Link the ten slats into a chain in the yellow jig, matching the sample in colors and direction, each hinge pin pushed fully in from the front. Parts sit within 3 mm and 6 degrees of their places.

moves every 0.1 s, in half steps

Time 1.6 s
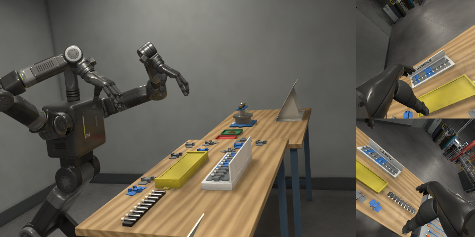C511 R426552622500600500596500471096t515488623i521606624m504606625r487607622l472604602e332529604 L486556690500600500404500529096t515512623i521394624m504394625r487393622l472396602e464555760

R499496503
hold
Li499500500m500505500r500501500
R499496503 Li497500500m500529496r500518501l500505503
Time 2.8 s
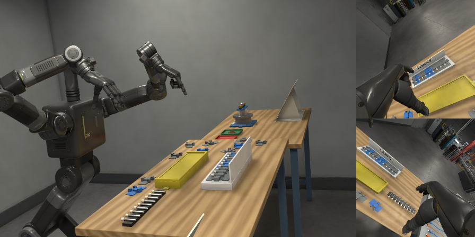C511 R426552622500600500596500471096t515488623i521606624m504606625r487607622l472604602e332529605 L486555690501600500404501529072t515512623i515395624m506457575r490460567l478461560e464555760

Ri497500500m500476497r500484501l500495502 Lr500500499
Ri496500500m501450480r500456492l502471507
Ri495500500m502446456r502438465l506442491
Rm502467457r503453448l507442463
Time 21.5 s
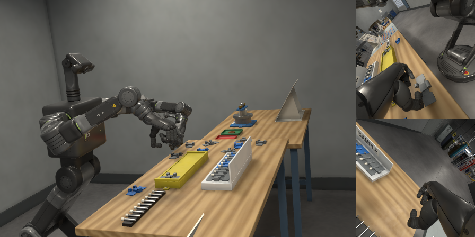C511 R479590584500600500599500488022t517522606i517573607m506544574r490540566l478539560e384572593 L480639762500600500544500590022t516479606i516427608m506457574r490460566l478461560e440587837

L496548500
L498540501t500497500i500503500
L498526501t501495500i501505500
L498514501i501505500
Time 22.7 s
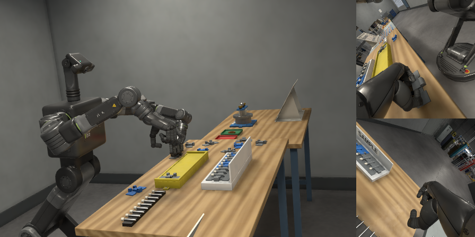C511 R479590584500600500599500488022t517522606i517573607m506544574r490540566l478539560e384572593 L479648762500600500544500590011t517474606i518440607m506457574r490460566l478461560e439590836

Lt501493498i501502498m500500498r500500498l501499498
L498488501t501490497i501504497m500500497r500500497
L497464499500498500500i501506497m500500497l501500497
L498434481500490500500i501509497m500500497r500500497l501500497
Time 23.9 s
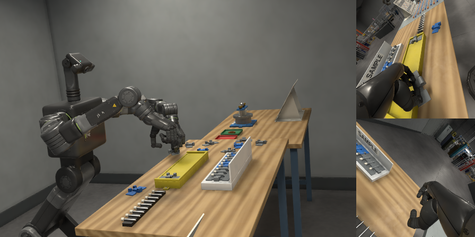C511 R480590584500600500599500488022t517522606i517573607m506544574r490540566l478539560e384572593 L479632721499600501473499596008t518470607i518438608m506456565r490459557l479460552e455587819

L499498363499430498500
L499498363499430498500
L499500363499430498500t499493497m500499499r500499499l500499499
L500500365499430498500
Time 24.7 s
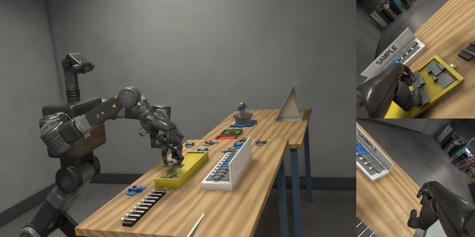C511 R479590584500600500599500488022t517522606i517573607m506544574r490540566l478539560e384572593 L479632671499600500410499543009t518470607i518438608m506455563r490458556l478458551e465589759

L500516482
L500508500
hold
hold
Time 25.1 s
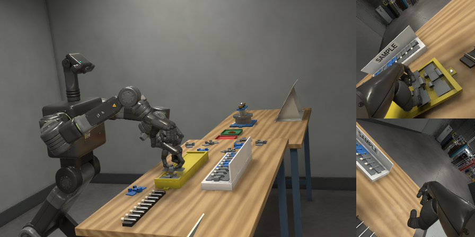C511 R479590584500600500599500488022t517522606i517573607m506544574r490540566l478539560e384572593 L479635666500600500406500535009t518470607i518438608m506455563r490458556l478458551e464590755

L498500501
hold
hold
hold
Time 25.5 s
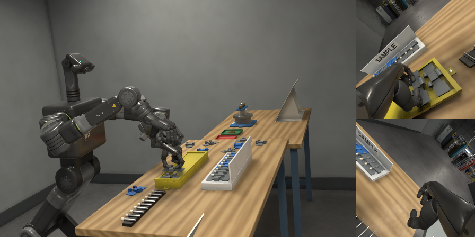C511 R479590584500600500599500488022t517522606i517573607m506544574r490540566l478539560e384572593 L479636666500600500406500535009t518470607i518438608m506455563r490458556l478458551e464590755

L500496504
hold
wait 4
L497498504
hold
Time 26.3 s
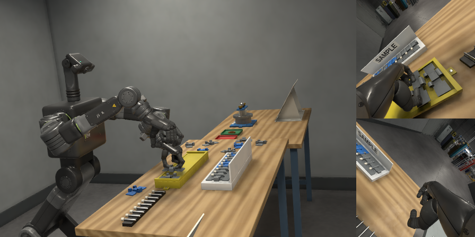C511 R479590584500600500599500488022t517522606i517573607m506544574r490540566l478539560e384572593 L479635667500600500406500535009t518470607i518438608m506455563r490458556l478458551e464590755

hold
L500504504497500499500
L499510507495500498500
L499514507
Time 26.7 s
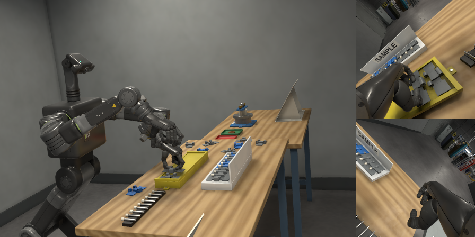C511 R479590584500600500599500488022t517522606i517573607m506544574r490540566l478539560e384572593 L479637667500600498406501535009t518470607i518438608m506455563r490458556l478458551e464591756

L500512504
L503508501
L505504497
L504502498
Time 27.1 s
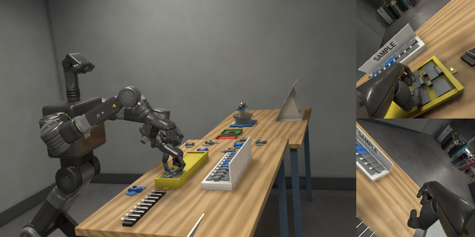C511 R479590584500600500599500488022t517522606i517573607m506544574r490540566l478539560e384572593 L480639667500600498406501535009t518470607i518439608m506455563r490458556l478458551e464593756

L499504498
L497504495498500501500
L495502489499502503500
L494498487
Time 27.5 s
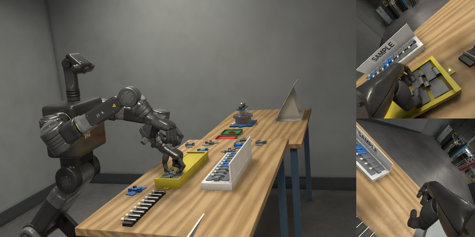C511 R479590584500600500599500488022t517522606i517573607m506544574r490540566l478539560e384572593 L479640665499600498407500536009t518470607i518438608m506455563r490458556l478458551e464593755

L494498487501502502500t500495497i501507496
L496498491501502502500t500498499i500502499
L498498496501502502500t500501500i500499500
L500498500t500502500
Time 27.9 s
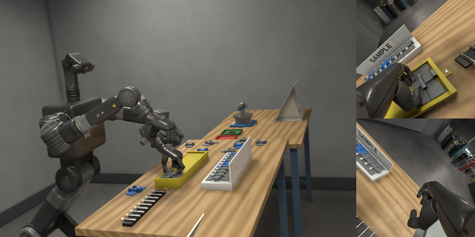C511 R479590584500600500599500488022t517522606i517573607m506544574r490540566l478539560e384572593 L479640663498600498407499537010t517471608i518438608m506455563r490458556l478458551e463593753

Lt500502500i500498500
L500498500t500503500i500497500
Lt499505501i499493500m500501502r500501501l500501501
Lt499505501i499495500m500501505r500503503l500500503
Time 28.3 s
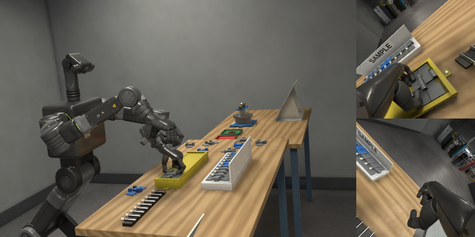C511 R479590584500600500599500488022t517522606i517573607m506544574r490540566l478539560e384572593 L479640663498600498407499537017t517476608i518432608m506455564r490458557l478458552e463593753

Lt499502499m500500506r500502506l500501504
Lt500500498m500500506l501502506
L499484503t500500498i500498499m500500506r500500503
L500456504m500501505r500500502l500500502
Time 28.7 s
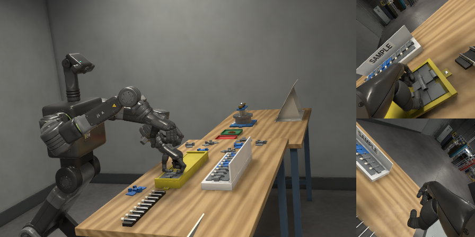C511 R479590584500600500599500488022t517522606i517573607m506544574r490540566l478539560e384572593 L479638663498600498407499537019t517477606i517430608m506456572r490460562l478460558e463593753

L513434523500504500500t500502500i500497500r500500502l500500502e511462519
L537428553500508500500r500500502e520458555
L563444585500512500500m500500501r500500502e522470587
L578472607500516500500r500500502l501501501e517488609
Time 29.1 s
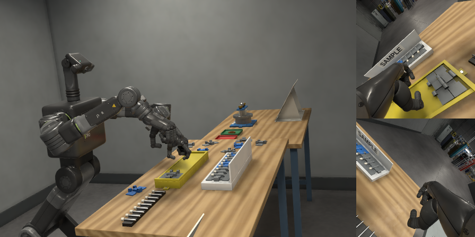C511 R479590584500600500599500488022t517522606i517573607m506544574r490540566l478539560e384572593 L488627674498600499409499542022t517479606i517428608m506456574r490460565l478460559e466586763

L585490617500516500500e508498618
L586498621500516500500e499500614
L585498617501518497500e492500604
L585498617501518497500e487496597
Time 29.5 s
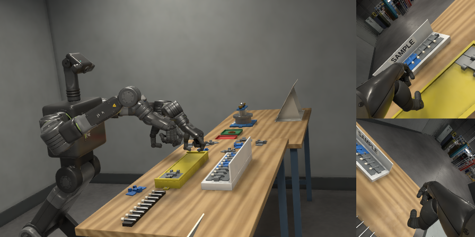C511 R479590584500600500599500488022t517522606i517573607m506544574r490540566l478539560e384572593 L506626698499600499415499553022t517479606i517428608m506456574r490460566l479461560e467586786

L585498617500516500500
L587496618500516500500
L587498618500518500500
L585500619499518498500
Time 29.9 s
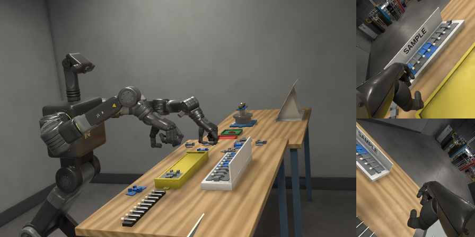C511 R479590584500600500599500488022t517522606i517573607m506544574r490540566l478539560e384572593 L524626721499600500422499563022t517479606i517428608m506456574r490460566l479461560e463586801

L586498621499518498500
L585498619501516497500
L585502617501516497500e501496502
L584512615501518497500e507496483
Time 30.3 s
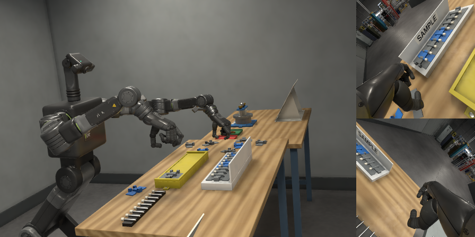C511 R479590584500600500599500488022t517522606i517573607m506544574r490540566l478539560e384572593 L542627745499600500430500571022t517479606i517428608m506456574r490460566l479461560e461586806

L570530595501516497500
L545556563
L522560532502504499500
L506538513
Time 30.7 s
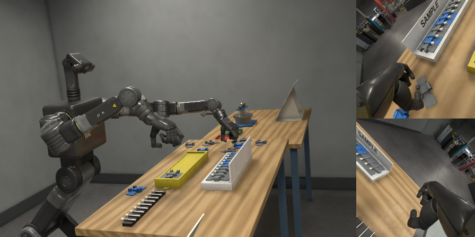C511 R480590584500600500599500488022t517522606i517573607m506544574r490540566l478539560e384572593 L550637756500600500435500576022t517479606i517428608m506456574r490460566l479461560e463589801

L499514503
hold
hold
hold
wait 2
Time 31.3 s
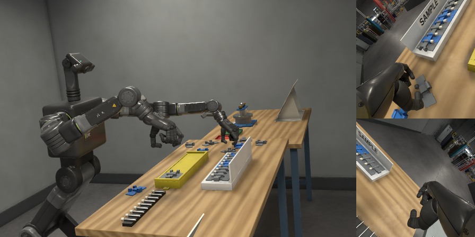C511 R479590584500600500599500488022t517522606i517573607m506544574r490540566l478539560e384572593 L550638756500600500435500576022t517479606i517428608m506456574r490460566l479461560e463590800

L497498499
hold
L497498499
hold
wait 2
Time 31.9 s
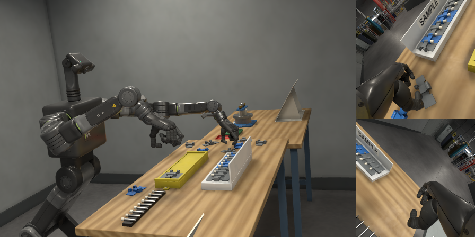C511 R479590584500600500599500488022t517522606i517573607m506544574r490540566l478539560e384572593 L550638756500600500435500576022t517479606i517428608m506456574r490460566l479461560e463590800

L496516502
L495536503
L495548503
L496542502t500497500i500503500
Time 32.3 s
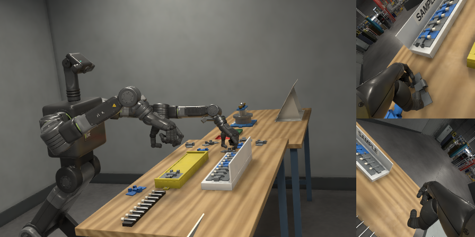C511 R479590584500600500599500488022t517522606i517573607m506544574r490540566l478539560e384572593 L550644756500600500435500576022t517479606i517428608m506456574r490460566l479461560e463593800

L496528502t500495500i500505500
L496512502i500505500
L498502501i501505500
Lt501498500i501505500
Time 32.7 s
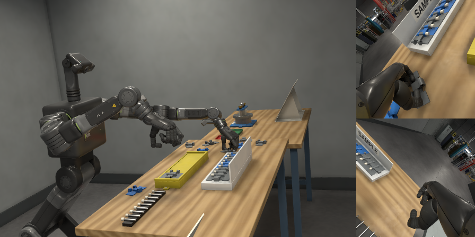C511 R479590584500600500599500488022t517522606i517573607m506544574r490540566l478539560e384572593 L550648756500600500435500576014t517474606i518434608m506456574r490460566l479461560e462594799

Li501505500
Lt500503500i500505500
Li500505500
Li500504500
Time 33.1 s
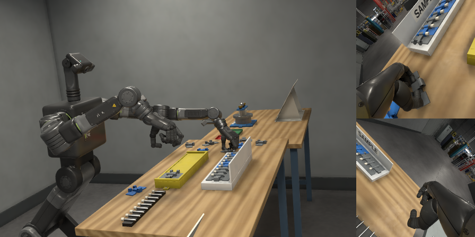C511 R479590584500600500599500488022t517522606i517573607m506544574r490540566l478539560e384572593 L550648756500600500435500576013t517476606i518440607m506456574r490460566l479461560e462594799

Li501504501
Li501504501
Lt500498500i500501500
Lt500494498i500502498m500500498r500499498l500500498
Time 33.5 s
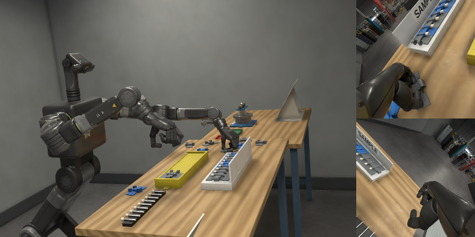C511 R479590584500600500599500488022t517522606i517573607m506544574r490540566l478539560e384572593 L550648756500600500435500576012t517476607i519443608m506456574r490460566l479461560e462594799

Lt501491497i501504496m500500497r500500497
Li501506496m500500497r500500497l501500497
Lm500500497r500500497
Lt500497497m500500497r500500497l501499497
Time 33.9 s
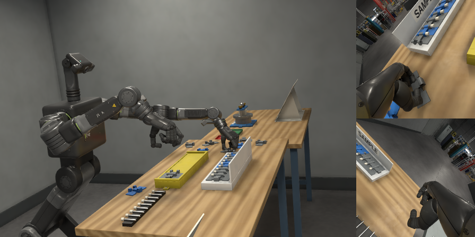C511 R479590584500600500599500488022t517522606i517573607m506544574r490540566l478539560e384572593 L550648756500600500435500576009t518472607i518440608m506456570r490460562l479461557e462594799

Lm500500497r500500497
Lm500500497r500500497l500500498
L496496502m500500497r500499497l500500498
L496472500
L493444495t499497498m500500497r500499498l500499498
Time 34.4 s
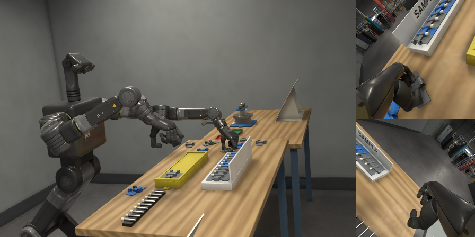C511 R480590584500600500599500488022t517522606i517573607m506544574r490540566l478539560e384572593 L550647756500600500435500576009t518472606i518440608m507456566r490459558l479460553e462594800

L475416470499496498500e496464533
L449414444500490500500
L425438416500484500500i502509496m500499498r499499499l500499499
L412472400500482500500
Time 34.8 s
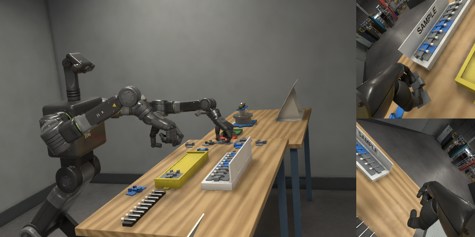C511 R479590584500600500599500488022t517522606i517573607m506544574r490540566l478539560e384572592 L541632746501600500430500571009t518472607i518440608m507456564r490459557l478459552e461588807

L408494391498480501500
L406498387498480501500r500498499
L407498389499480503500e514498469
L405496388499480503500e520496453
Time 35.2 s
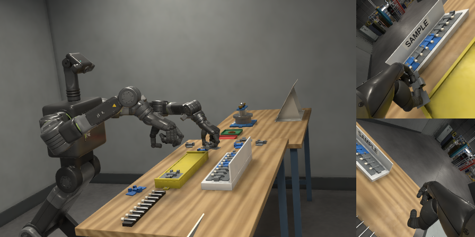C511 R480590584500600500599500488022t517522606i517573607m506544574r490540566l478539560e384572593 L523631724501600500421500561010t518472607i519440608m507455563r490457556l478459551e461588806

L405496390498480501500e522500439
L406496392500480500500e521504428
L405498390500480500500e521508410
L408498391500480500500e518508398
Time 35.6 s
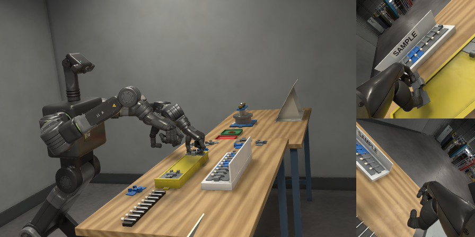C511 R479590584500600500599500488022t517522606i517573607m506544574r490540566l478539560e384572593 L503631701501600500413500550010t518472607i519440608m507455563r490457556l478459551e466588791

L408498391498480501500e512506390
L410498395498480501500e504504383
L424506414500484500500
L443514436500488500500
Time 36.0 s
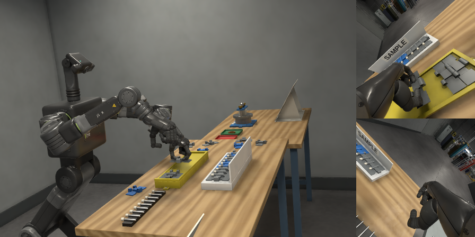C511 R479590584500600500599500488022t517522606i517573607m506544574r490540566l478539560e384572593 L486632680500600500407501538010t518472607i519440608m507455563r490457556l478459551e467590770

L469518468
L489514490
hold
hold
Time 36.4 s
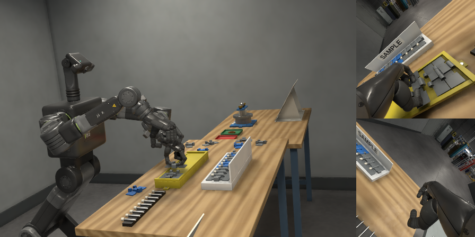C511 R479590584500600500599500488022t517522606i517573607m506544574r490540566l478539560e384572593 L482635676500600500406500535010t518472607i519440608m507455563r490457556l478459551e466592764

hold
hold
L501506502495500503500
L504514503490500503500
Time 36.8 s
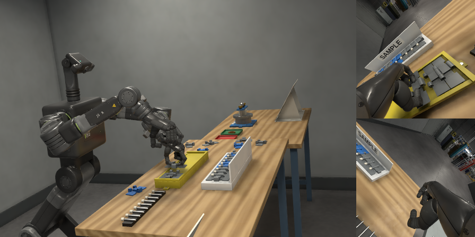C511 R479590584500600500599500488022t517522606i517573607m506544574r490540566l478539560e384572593 L482635675500600499406500535010t518472607i519440608m507455563r490457556l478459551e466592765

L504518503
L501514502
L503508501498500501500
L504504498
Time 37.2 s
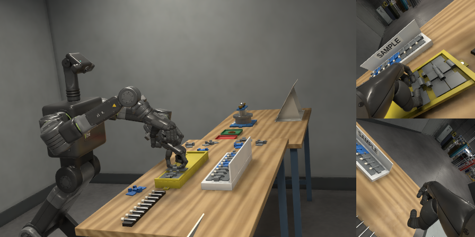C511 R479590584500600500599500488022t517522606i517573607m506544574r490540566l478539560e384572593 L483639675499600495406501535010t518472607i519440608m507455563r490457556l478459551e465595766

L502502499
L499504498
L497504495500502500500
L495502489
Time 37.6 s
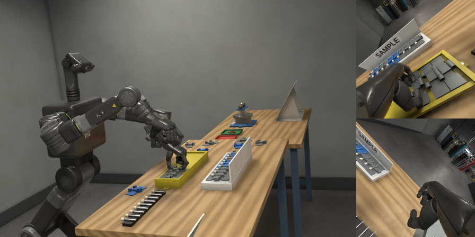C511 R479590584500600500599500488022t517522606i517573607m506544574r490540566l478539560e384572593 L483640674498600495407500536010t518472607i519440608m507455563r490457556l478459551e465596766

L493498486501502502500
L492498488t499498499i501507496
L495498494501502502500t499499500i500503499
L496500497t500501500i500499500
